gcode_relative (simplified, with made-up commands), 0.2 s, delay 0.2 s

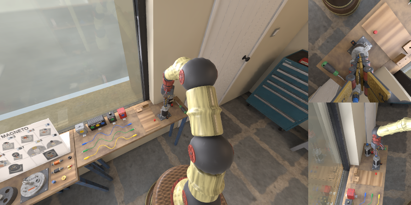R 653 -79 190, -1 0 -100, 46 89 0, 0. Camera 55 172 952, 63 -16 -76, -24 -97 0

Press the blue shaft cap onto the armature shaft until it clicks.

G91 G1 X-0.1 Y0.3 Z-8.0
